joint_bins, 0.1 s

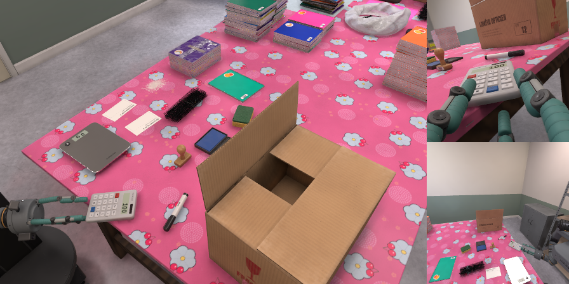R joints 0 44 144 100 53 116 -132, 405 228 16, 76 65 1, 56 -66 50, 57. Torso joints 803. Base. Camera 1064 59 848, -44 54 -71, 80 60 -3

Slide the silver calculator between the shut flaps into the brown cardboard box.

114 140 123 129 128 130 131 113 128 128 128 128
